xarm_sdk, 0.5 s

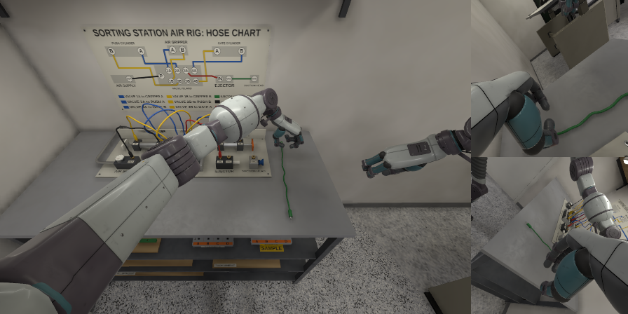R 519 -477 195, 35 -6 -94, 9 100 -3, 29, tips 22 33 153, 33 83 154, 9 83 154. L 761 -238 88, 0 -5 -100, 10 99 -5, 9, tips 24 -37 134, 26 -79 136, 9 -54 93. Base. Head 0 45. Camera 116 0 666, 71 0 -71, 0 -100 0
right.set_servo_cartesian([518.7, -477.2, 195.4, -178.2, 20.6, 175.7])
right.set_gripper_position(208)
right.move_thumb(21.6, 33.1, 153.1)
right.move_index(33.4, 82.6, 154.5)
right.move_middle(9.3, 82.6, 154.4)
left.set_servo_cartesian([760.8, -237.9, 87.6, -177.0, 0.1, 174.1])
left.set_gripper_position(66)
left.move_thumb(24.3, -37.2, 133.6)
left.move_index(26.3, -79.3, 135.6)
left.move_middle(8.8, -54.3, 92.5)
base.move(0.0, 0.0, 0.0)
head.move(-0.1, 45.0)

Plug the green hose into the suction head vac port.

right.set_servo_cartesian([519.0, -477.2, 195.6, -178.2, 20.6, 175.7])
right.move_thumb(21.3, 32.7, 153.0)
right.move_index(33.2, 83.1, 154.6)
left.set_servo_cartesian([760.3, -238.0, 33.7, -176.9, -0.3, 172.8])
left.set_gripper_position(65)
left.move_thumb(24.4, -37.4, 133.6)
left.move_index(26.3, -79.5, 135.7)
left.move_middle(8.8, -54.5, 92.5)
base.move(0.1, -0.1, 0.0)
